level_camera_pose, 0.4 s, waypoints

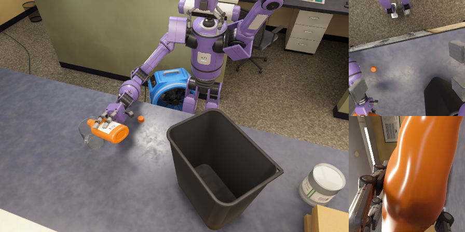R -334 903 740, -26 -10 -96, 24 96 -17, 59. L 137 567 1079, 0 100 0, 95 0 -32, 128. Camera 1124, 0 73 68, 100 0 0
R417726435474490404524596483059 L534642520500600500595500468128

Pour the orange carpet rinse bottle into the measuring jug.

R414720437472483406536589473050
